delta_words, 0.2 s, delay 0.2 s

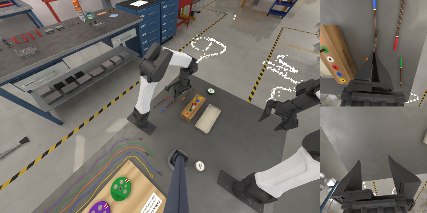R 560 517 220, -5 100 0, -80 -4 60, 75. L 106 586 456, 1 98 -19, -49 16 85, 5. Camera 632, 0 84 54, 100 0 0

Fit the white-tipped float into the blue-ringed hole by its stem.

R right 0 L right 32 up 18 near 3 tipaway 3 cw 9 tipright 13 close 5
